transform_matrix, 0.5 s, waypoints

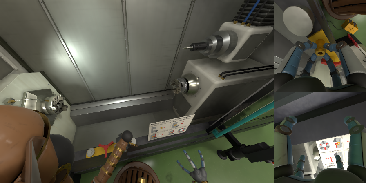R 378 -412 286, 87 35 -34, 8 58 81, 195, tips 0 -110 179, 110 0 179, 0 109 179, -109 0 179. L 313 221 375, 2 27 -96, -75 -63 -20, 38, tips 0 29 180, 29 0 180, 0 -29 180, -28 0 180. Base. Head 14 46. Camera 109 18 1334, 68 17 -72, 24 -97 0
right matrix: -0.482 0.085 0.872 0.378 0.738 0.575 0.352 -0.412 -0.472 0.814 -0.340 0.286; gripper: 0.195; thumb: 0.000 -0.110 0.179; index: 0.110 0.000 0.179; middle: 0.000 0.109 0.179; ring: -0.109 0.000 0.179
left matrix: 0.663 -0.748 0.019 0.313 -0.723 -0.634 0.274 0.221 -0.193 -0.196 -0.961 0.375; gripper: 0.038; thumb: 0.000 0.029 0.180; index: 0.029 0.000 0.180; middle: 0.000 -0.029 0.180; ring: -0.028 0.000 0.180
base: 0.000 0.000 0.000
head: 0.245 0.800

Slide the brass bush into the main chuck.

right matrix: -0.482 0.085 0.872 0.378 0.738 0.575 0.352 -0.412 -0.472 0.813 -0.340 0.286; index: 0.109 0.000 0.179
left matrix: 0.663 -0.748 0.020 0.313 -0.723 -0.634 0.274 0.221 -0.192 -0.196 -0.962 0.374; gripper: 0.018; thumb: 0.000 0.005 0.165; index: -0.004 0.000 0.159; middle: 0.001 0.003 0.160; ring: 0.004 0.000 0.160
